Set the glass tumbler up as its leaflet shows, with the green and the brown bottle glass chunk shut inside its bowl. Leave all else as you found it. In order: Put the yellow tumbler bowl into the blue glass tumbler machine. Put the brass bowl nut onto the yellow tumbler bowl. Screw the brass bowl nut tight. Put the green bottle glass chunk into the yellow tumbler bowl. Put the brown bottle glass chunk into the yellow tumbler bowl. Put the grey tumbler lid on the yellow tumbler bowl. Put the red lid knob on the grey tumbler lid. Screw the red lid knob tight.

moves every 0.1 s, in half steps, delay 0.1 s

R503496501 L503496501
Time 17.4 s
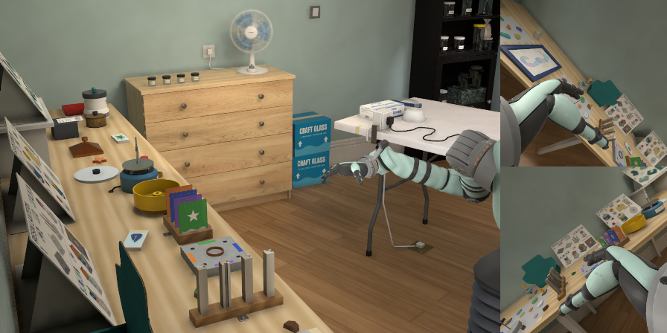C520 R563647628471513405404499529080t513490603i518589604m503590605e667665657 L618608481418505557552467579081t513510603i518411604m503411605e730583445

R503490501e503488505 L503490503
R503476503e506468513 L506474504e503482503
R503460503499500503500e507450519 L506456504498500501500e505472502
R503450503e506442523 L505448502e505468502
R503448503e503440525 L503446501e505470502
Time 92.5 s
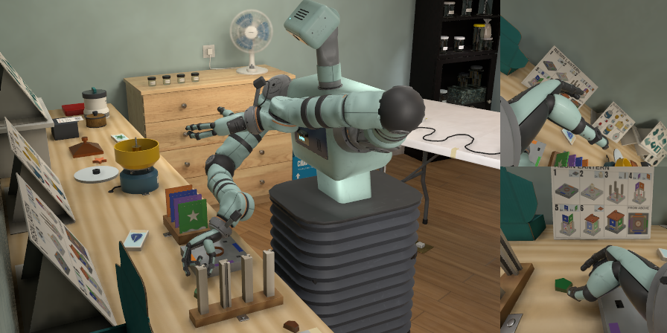C520 R466685566499573432400500501024t513514604i513564605m505537563e478653668 L473591587435505576571467562081t513510603i518411604m503411605e573570525

R504524476t500503500i500498500
R502522479t500505500i500496500
R501518484
R500508491t500504500i500496500
Rt500504500i500496500
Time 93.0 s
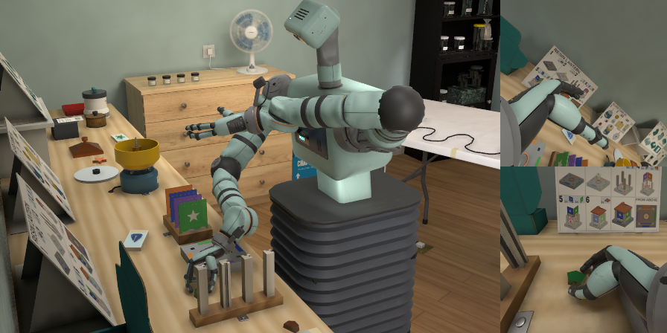C520 R467691560499573432400500502019t513518604i513561605m505537563e480651663 L473591588435505576571467562081t513510603i518411604m503411605e573570525

hold
Rt499504500i499496500
Rt499504500i499496500
Rt499504500i500496500
Rt499504500i500495500
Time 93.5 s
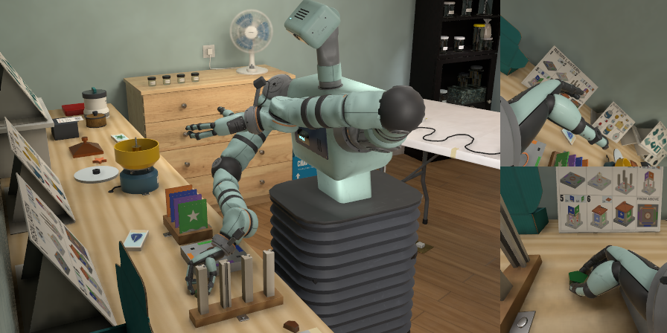C520 R467691560499573432400500502012t513522605i512556605m505537563e481651662 L473591588435505576571467562081t513510603i518411604m503411605e573570525

Rt500502499i501498499
Rt500507498i501493498m500500498
Rt501512496i502489496m500500497
Rt500510498i501492498
Rt499505499i500496499m500500497
Rm500500497
hold
Rt500505499i501495499m500500497
hold
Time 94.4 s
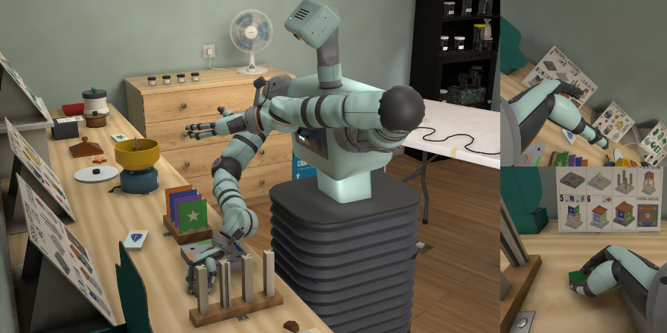C520 R467691560499573432400500502010t513524604i513555605m505537557e481651662 L473591588435505576571467562081t513510603i518411604m503411605e573570525

hold
hold
R499476507
R496456515
R490448540502504499500e474498530
R480444566505508497500t500506498i501493498m500501499e469502547
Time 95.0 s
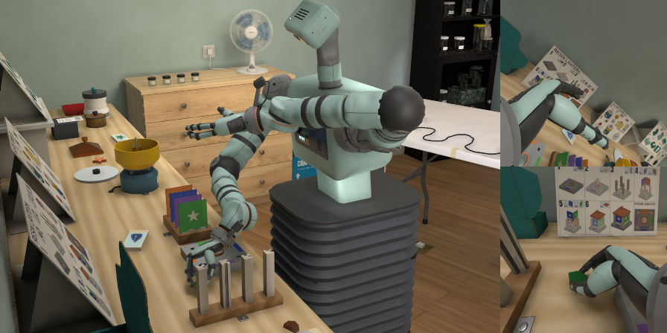C520 R466686562499573432400500502010t513524604i513555605m505537556e479651664 L473591587435505576571467562081t513510603i518411604m503411605e573570525

R473444581507508497500t501508498i501492498m500501498e472508559
R470446588507508497500t501509498i501491498e490520564
R470448593507510497500t501511497i501490497m500500498e503530565
R471450595507510497500t501512497i502488497e502522561
R470450593507510497500t501512496i502488496e495512557
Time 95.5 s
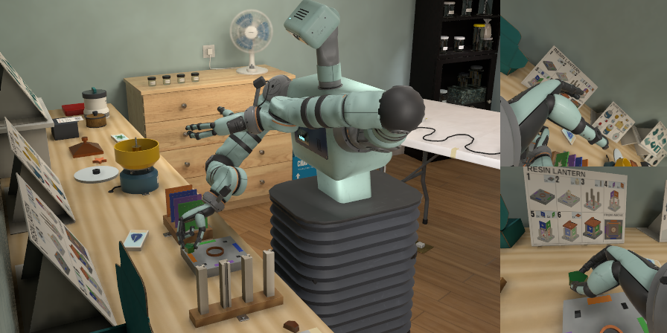C520 R458670588496578438401504511009t514524604i513555605m505538553e474657684 L473591588435505576571467562081t513510603i518411604m503411605e573570525

R467448592508510498500t501513496i502487496e496506553
R468448594508510498500e496506548
R468448594507510497500e499504545
R468448594509510496500e500502539
R470448593509510496500e501500535
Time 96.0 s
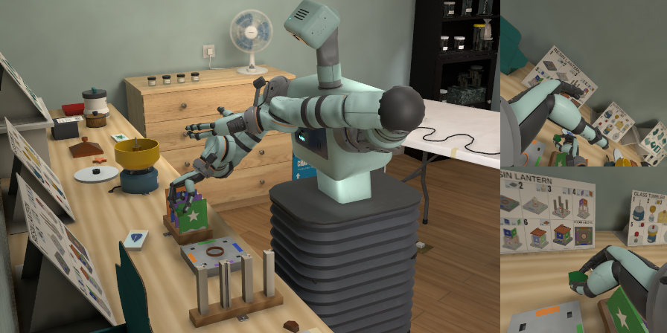C520 R449656614493582443402505520009t514524604i513554605m505538553e474658698 L473591588435505576571467562081t513510603i518411604m503411605e573570525

R470450593507510497500e500500533
R470450593508510498500e497498528
R468448594510510498500e485484535
R468448594509510496500e464452561
R468446594509510496500e447414595
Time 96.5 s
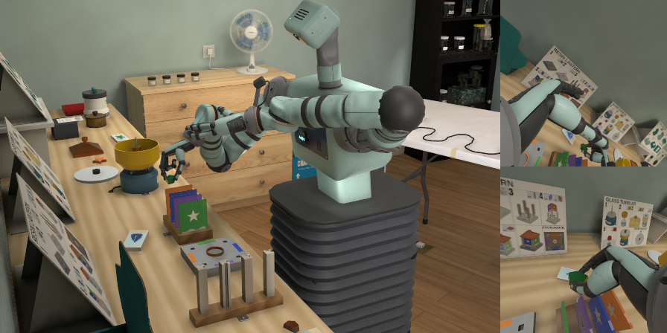C520 R440642640491586450404507529009t514524604i513554605m505538553e470653710 L473591588435505576571467562081t513510603i518411604m503411605e573570525

R468448594507510497500e451388615
R471448595507510497500e473382618
R471446595509510496500e495384608
R470444593509510496500e513394600
R469446591507510497500t501511497i501490497e526422581
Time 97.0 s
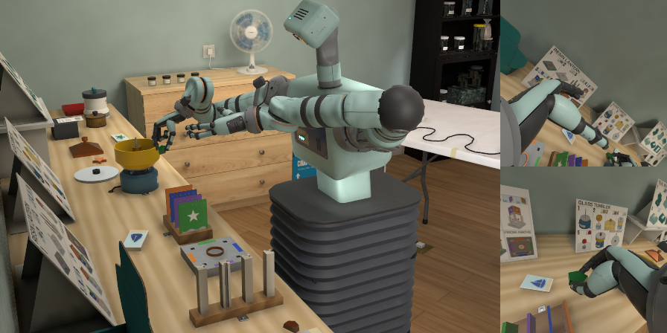C520 R432628666489590457408507538009t514524604i513554605m505538553e466623741 L473591588435505576571467562081t513510603i518411604m503411605e573570525

R469446591507510497500t501507499i501494499e531448558
R469448591507508497500t501508498i501492498e532462547
R471448590507508497500t501510498i501491498e529470539
R472450592509510496500t501511497i502489497e526472532
R469448591509510496500t501512496i502487496e523472527
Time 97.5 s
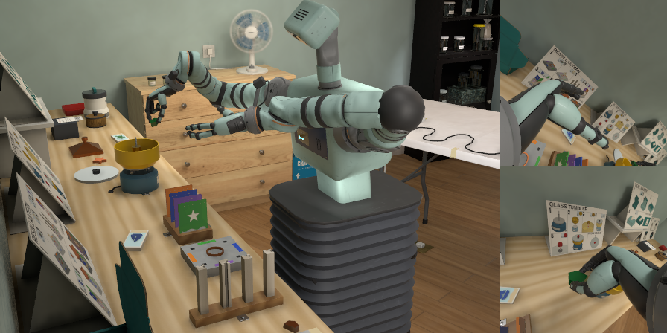C520 R424616689489592463411508545009t514524604i513555605m505538553e473613753 L473591588435505576571467562081t513510603i518411604m503411605e573570525

R469448591507510497500t501512496e520474519
R472450592510510498500e516480517
R472450592510510498500e509478509
R469450591510510498500
R467452592510512498500e510462508
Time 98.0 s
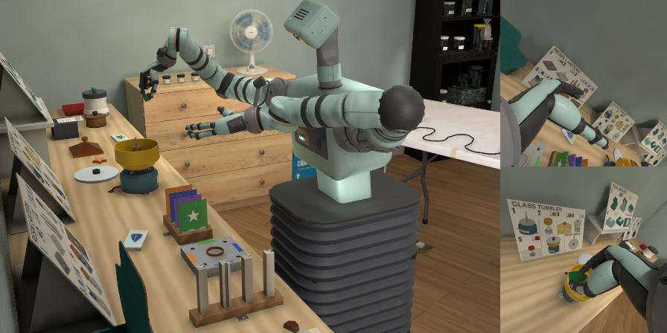C520 R415602715490595470415508553009t514525604i513555605m505538553e478606759 L473591588435505576571467562081t513510603i518411604m503411605e573570525

R469462596510512498500e507470506
R470480597512514497500e497494497
R472518588513516494500e500514500
R474554573515516495500e507526506
R483584550514516496500e505556502
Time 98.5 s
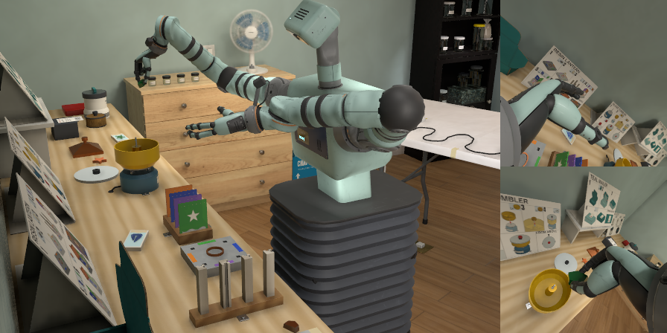C520 R407599741491598480423506563009t514525604i513555605m505538553e480601760 L473591588435505576571467562081t513510603i518411604m503411605e573570525

R494600525512514497500e506570499
R500608509512512497500e512576497
R503610501509510496500t500510498i501489497e513574494
R504608498507508497500t500506499i501493498e514568492
R503606497507508497500t500505499i501494499e516562491
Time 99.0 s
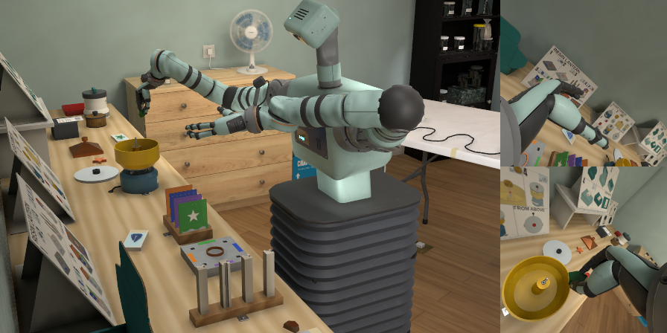C520 R405628746493599491431502572009t514524604i513555605m505538553e483619760 L473591588435505576571467562081t513510603i518411604m503411605e573570525

R503594497507508497500m500500501e515552489
R504584498505506497500
R504574498
R504570498
R504564498
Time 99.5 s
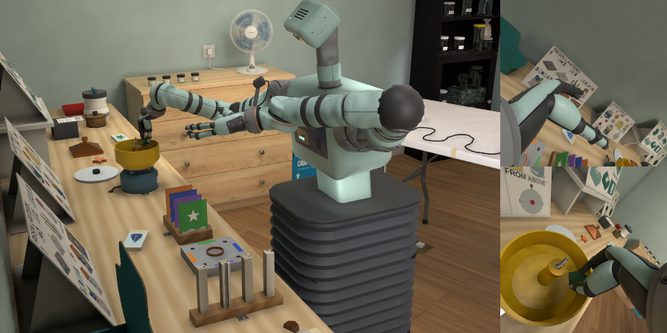C520 R405655746495600495434501575010t514524605i513555606m505537554e489635757 L473591588435505576571467562081t513510603i518411604m503411605e573570525

R503556501
R503540501
R504524500
R504516500
R504514500
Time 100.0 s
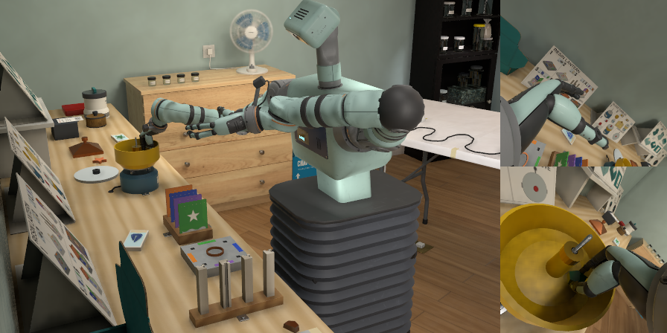C520 R405666746495600495434501575010t514524604i513555606m505537554e492640756 L473591588435505576571467562081t513510603i518411604m503411605e573570525

hold
R503500501
Rt500507498i501493498m500500501
Rt500508498i501491497m500501500
Rt500507498i501493498m500500499
R503500501500502500500t500502500i500498500m500500499
Rt500499500i500501500
